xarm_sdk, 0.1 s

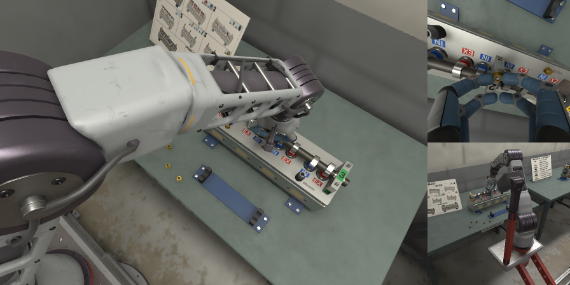R 887 -163 1060, 18 7 -98, -37 93 0, 12, tips 18 -14 130, 18 13 130, -18 8 131, -18 -10 130. Base. Camera 558 -249 1639, 32 28 -91, 65 -76 -1
arm.set_servo_cartesian([887.3, -162.8, 1059.7, -179.8, 11.3, -158.5])
arm.set_gripper_position(78)
arm.move_thumb(18.3, -14.5, 130.4)
arm.move_index(18.4, 13.1, 130.4)
arm.move_middle(-18.4, 7.9, 130.6)
arm.move_ring(-18.4, -10.0, 130.5)
base.move(0.0, 0.0, 0.0)

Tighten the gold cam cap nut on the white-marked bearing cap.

arm.set_servo_cartesian([887.3, -162.9, 1059.4, -179.8, 11.3, -158.7])
arm.set_gripper_position(79)
arm.move_thumb(18.3, -14.9, 130.0)
arm.move_index(18.4, 13.0, 130.0)
arm.move_middle(-18.4, 4.4, 130.5)
arm.move_ring(-18.4, -4.9, 130.5)
